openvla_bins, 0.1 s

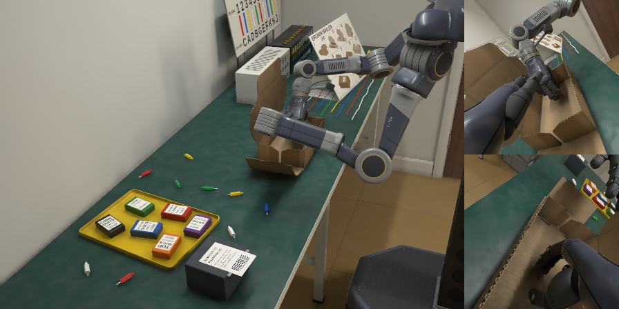R 242 -65 1749, 11 82 57, -44 55 -71, 31, tips 15 23 124, 23 70 125, 6 70 125, -10 40 66, -21 39 60. L 167 -44 1561, 14 64 76, -20 77 -61, 30, tips 57 -103 74, 27 -143 97, 5 -153 102, -17 -145 97, -39 -120 89. Base. Camera 858, -5 -87 -50

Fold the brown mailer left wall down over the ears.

128 133 130 128 128 128 82 128 128 128 128 128 128 128 128 128 128 128 128 128 128 128 128 128 128 128 128 128 80 128 128 128 128 128 128 128 128 128 128 128 128 128 128 128 128 128 128
